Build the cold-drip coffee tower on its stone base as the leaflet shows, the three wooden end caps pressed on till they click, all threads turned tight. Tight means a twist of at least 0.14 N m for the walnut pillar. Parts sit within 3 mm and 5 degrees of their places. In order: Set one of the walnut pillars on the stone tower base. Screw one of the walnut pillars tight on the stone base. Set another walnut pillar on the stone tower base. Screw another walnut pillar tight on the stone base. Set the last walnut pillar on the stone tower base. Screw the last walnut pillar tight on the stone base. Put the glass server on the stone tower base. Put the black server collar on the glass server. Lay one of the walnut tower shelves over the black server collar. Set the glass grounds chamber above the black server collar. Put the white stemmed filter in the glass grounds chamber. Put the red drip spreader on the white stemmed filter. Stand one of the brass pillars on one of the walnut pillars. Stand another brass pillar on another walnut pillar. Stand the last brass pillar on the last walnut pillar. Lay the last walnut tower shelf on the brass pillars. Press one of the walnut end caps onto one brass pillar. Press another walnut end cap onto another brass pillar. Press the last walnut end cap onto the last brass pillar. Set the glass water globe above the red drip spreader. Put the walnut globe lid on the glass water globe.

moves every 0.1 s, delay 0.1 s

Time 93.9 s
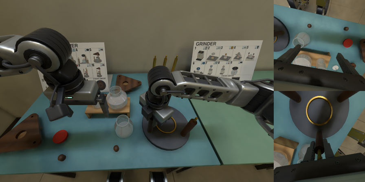C546 R518595299500600500552500415024e589553295 L463573295500600500400500500110e392525282 E500546

hold
hold
R500500500500500500500
R500500500500500500510
hold
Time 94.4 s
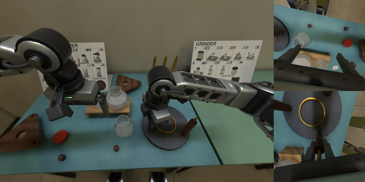C546 R518595299500600500531500405024e589554294 L463573295500600500400500500110e392525282 E500546

hold
hold
R500500500500497500500
R500500500500484500500
R500500500500468500500
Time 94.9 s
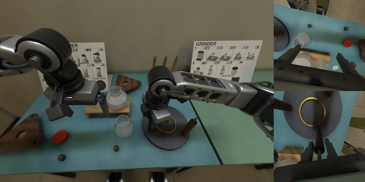C546 R518595299500600500535500406034e589554294 L463573295500600500400500500110e392525282 E500546

R500500500500456500500
R500500500500450500500
R500500500500448500500
R500500500500447500500
R500499500500447500500
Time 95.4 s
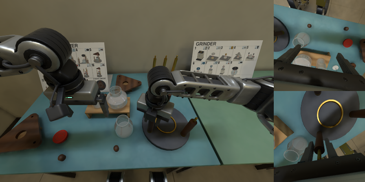C546 R518595299500600500594500466034e589550296 L463573295500600500400500500110e392525282 E500546

R500500500500447500500
R500500500500447500500
R500500500500447500500
R500500500500447500500
R500500500500448500500
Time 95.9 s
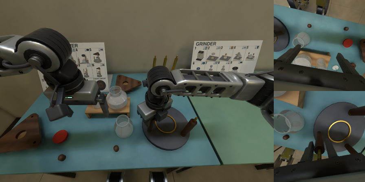C546 R518595299500600500580500560034e590546297 L463573295500600500400500500110e392525282 E500546

R500500500500453500500
R500500500499461500466e501490502
R500500500499476500500
hold
hold
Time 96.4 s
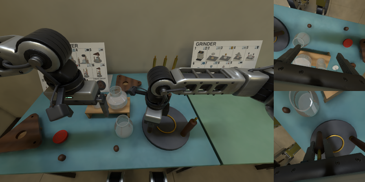C546 R518595299500600500525500597024e590542297 L463573295500600500400500500110e392525282 E500546

R500500500500503500500
R500500500500517500500
R500500500500532500500
R500500500500544500500
R500500500500550500500
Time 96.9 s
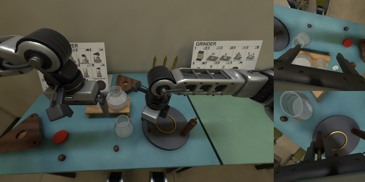C546 R518595299500600500555500584024e590543297 L463573295500600500400500500110e392525282 E500546

R500500500500552500500
R500500500500553500500
R500500500500553500500
R500500500500553500500
R500500500500553500500
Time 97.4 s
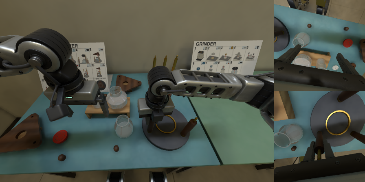C546 R518595299500600500600500501024e590548296 L463573295500600500400500500110e392525282 E500546

R500500500500553500500
R500500500500553500500
R500500500500553500500
R500500500500548500500
R500500500500541500500
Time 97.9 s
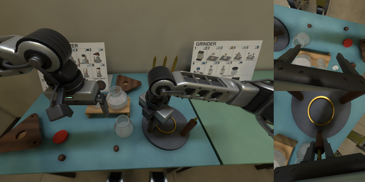C546 R518595299500600500558500418025e589552295 L463573295500600500400500500110e392525282 E500546

R500500500500525500500
hold
hold
hold
R500500500500501500514
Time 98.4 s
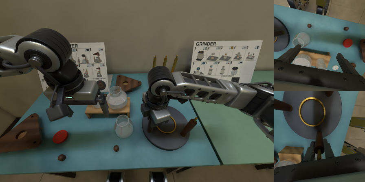C546 R518595299500600500532500405024e589554294 L463573295500600500400500500110e392525282 E500546

hold
hold
hold
R500492500
R500477500e500478508
R500465500e501461512
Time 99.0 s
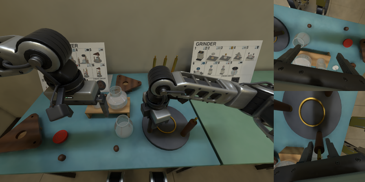C546 R518594299500600500531500405038e589554294 L463573295500600500400500500110e392525282 E500546

R500459500e501448512
R505462500500493500500e507455505
R514470500500481500500e513465497
R527479499499469500507e526474488
R539483498499461500500e537484479
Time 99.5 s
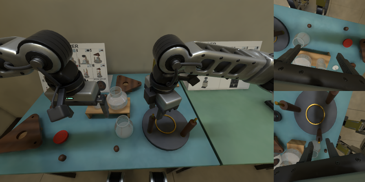C546 R521576299500600501543501410038e592533298 L463574295500600500400500500110e392525282 E500546

R546486498500458500500
R547491497500457500500
R543496496500456499500
R538500495500456499500
R532506494500457500500
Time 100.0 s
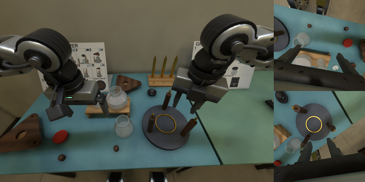C546 R544569297500600500594500465045e613528283 L463573295500600500400500500110e392525282 E500546

R526511494500459500500
R518514495500466499500
R509514497500477499500
R503511499500488500500
R501505500
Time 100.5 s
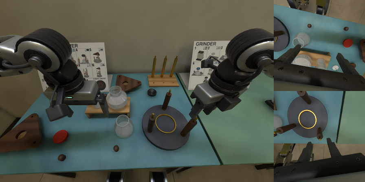C546 R556574295500600500595500530045e622532270 L463573295500600500400500500110e392525282 E500546

R500501500500499500500
R500500500
hold
R500506500
R500517500
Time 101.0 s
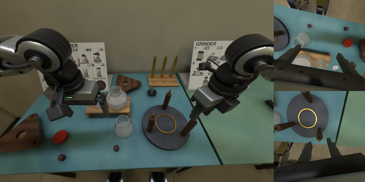C546 R556576295500600500594500534045e623532269 L463573295500600500400500500110e392525282 E500546

R500528500
R500533500
R500533500
R500529499e501506497
R500521499500500500460e501504498
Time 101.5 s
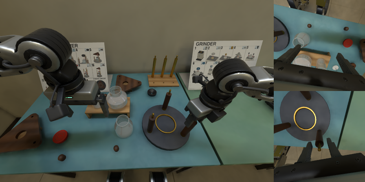C546 R556590295500600500594500534045e623538268 L463573295500600500400500500110e392525282 E500546

R500509500500500500460
R500502500500500500475
hold
R500502500500508500500
R500502500500523500500
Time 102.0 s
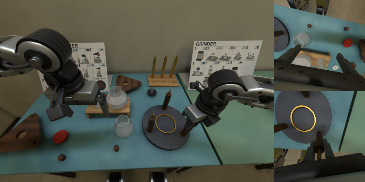C546 R556595295500600500594500533024e623539267 L463573295500600500400500500110e392525282 E500546

R500502500500537500500
R500501500500546500500
R500501500500551500500
R500501500500552500500
R500500500500549500500e500500500
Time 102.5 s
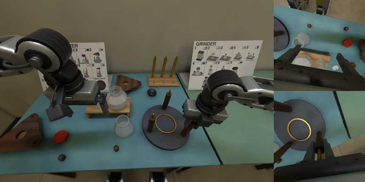C546 R556595295500600500595500469025e623541267 L463573295500600500400500500110e392525282 E500546

R500500500499543500500
R500500500500532500500
R500500500500516500500
hold
hold
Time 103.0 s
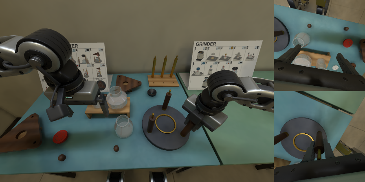C546 R556595295500600500557500418024e623541267 L463574295500600500400500500110e392525282 E500546

R500500500500500500514
hold
hold
hold
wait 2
R500500500500484500500
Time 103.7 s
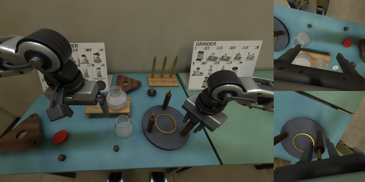C546 R556595295500600500557500418038e623541267 L463574295500600500400500500110e392525282 E500546

R500500500500467500500
R500500500500456500500
R500500500500451500500
R500500500500449500500
R500500500500449500500e500496501
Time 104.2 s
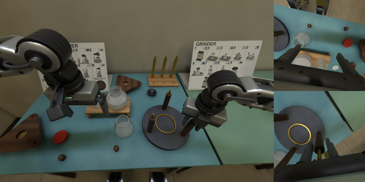C546 R556595295500600500593500465038e623541267 L463574295500600500400500500110e392525282 E500546

R500500500500448500500
R500500500500449500500
R500500500500453500500
R500500500500461500462
R500500500500477500500
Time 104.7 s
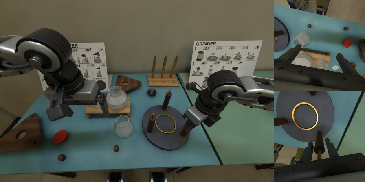C546 R556595295500600500584500554038e623540267 L463573295500600500400500500110e392525282 E500546

hold
hold
R500500500500502500500
R500500500500516500500e500496501
R500500500500534500500
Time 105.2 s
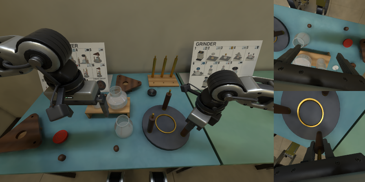C546 R556595295500600500572500569024e623540267 L463573295500600500400500500110e392525282 E500546

R500500500500546500500
R500500500500553500500
R500500500500555500500
R500500500500556500500
R500500500500556500500
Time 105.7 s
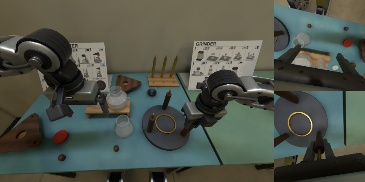C546 R556595294500600500600500495025e623540267 L463573295500600500400500500110e392525282 E500546

R500500500500556500500
R500500500500556500500e500500500
R500500500500555500500
R500500500500550500500
R500500500500543500500
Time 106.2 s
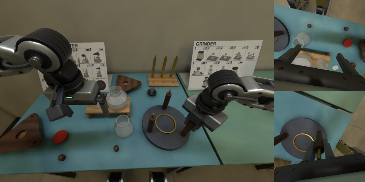C546 R556595295500600500548500412025e623541267 L463573295500600500400500500110e392525282 E500546

R500500500500531500500
R500500500500520500500
R500500500500513500500
R500500500500507500500
R500500500500503500500
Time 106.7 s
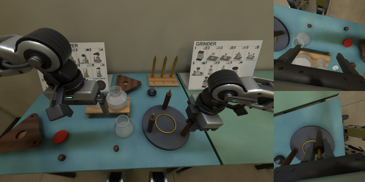C546 R556595295500600500499500400024e623542267 L463573295500600500400500500110e392525282 E500546

hold
hold
R500500500500501500514
hold
hold
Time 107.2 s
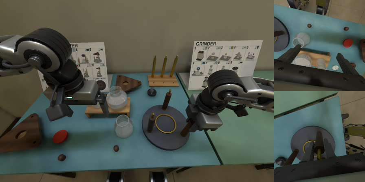C546 R556595295500600500496500400038e623542267 L463573295500600500400500500110e392525282 E500546

hold
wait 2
R500490500 L505501501500497500472
R500480500 L512504503500494500500
R500476500 L525514506500490500500
R500475500 L537524510500486500500
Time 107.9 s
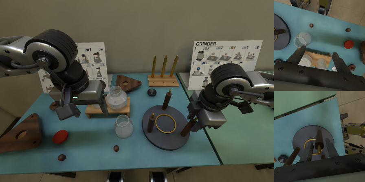C546 R556589295500600500496500400038e623541267 L467575296500600500400500494082e395525285 E500546

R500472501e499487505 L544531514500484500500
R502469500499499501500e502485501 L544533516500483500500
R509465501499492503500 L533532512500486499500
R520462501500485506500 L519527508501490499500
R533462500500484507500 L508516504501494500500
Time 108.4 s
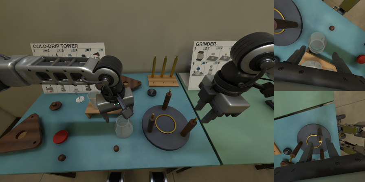C546 R559573295497600500504500400038e624534267 L487591302500600499405499467082e414533298 E500546

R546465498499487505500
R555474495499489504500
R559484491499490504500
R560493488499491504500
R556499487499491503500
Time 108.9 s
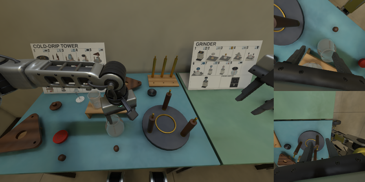C546 R586558292487599497526500403038e632527241 L488594303500600500407500464082e416536299 E500546

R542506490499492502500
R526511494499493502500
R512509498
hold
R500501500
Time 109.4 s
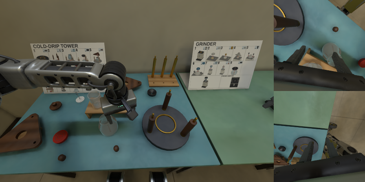C546 R602561288483598494536501407038e633524224 L488594303500600500407500464082e416536299 E500546

hold
L499500500500501500500
L492497501500505500500
L483494502500510499500
L467493504500518499500
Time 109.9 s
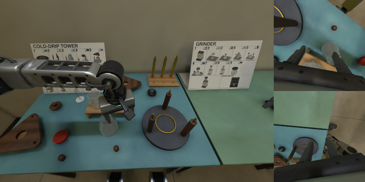C546 R602562288484598494536500407038e633524224 L486593303500600500405500469082e415535299 E500546

L456495504500523500500
L463502504500520500500
L478509502500515500500
L491508501500508501500
L497503500
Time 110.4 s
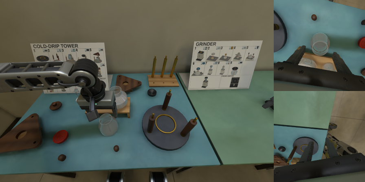C546 R602561288484598494536500407038e633524224 L469594305501600500400501501082e399534288 E500546

hold
L500500500500500500500
hold
L500501500
L500510500
L501519500
L501523500
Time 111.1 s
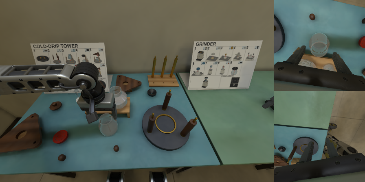C546 R602561288484598494536500407038e633524225 L469597305500600500400500502082e399535288 E500546

L500521501
L500513500
hold
L500500500
L500499500500500500470
